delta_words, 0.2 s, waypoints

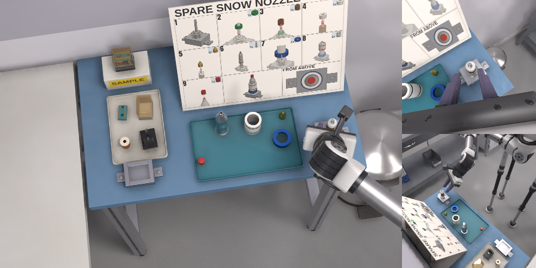R 244 1496 569, 16 78 60, 97 -2 -22, 34. Camera 2465, -4 94 35, 100 4 0

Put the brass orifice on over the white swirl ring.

R left 34 down 5 away 18 tipnear 12 ccw 6 close 7
